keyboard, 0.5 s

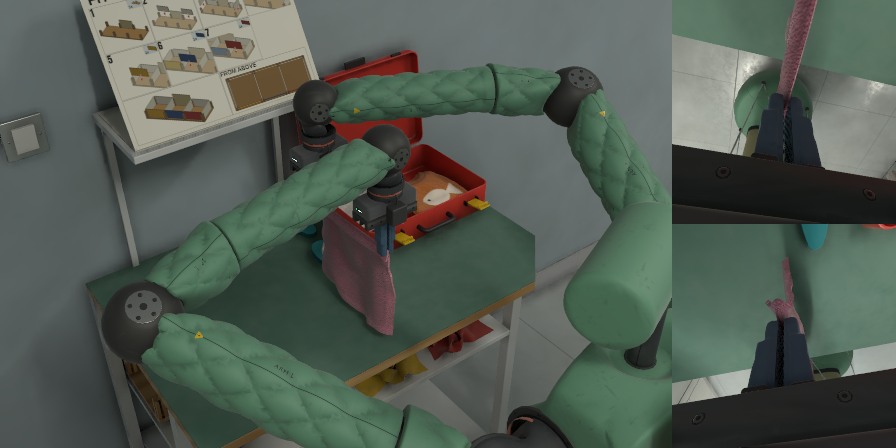R -59 922 1389, 1 100 -1, 83 0 56, 3. L 60 923 1214, 0 100 0, 83 0 56, 4. Camera 1978, -2 58 81, 100 3 0

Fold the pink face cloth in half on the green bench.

R> a77 f2 s49 x3 L> a76 f2 s49 x3
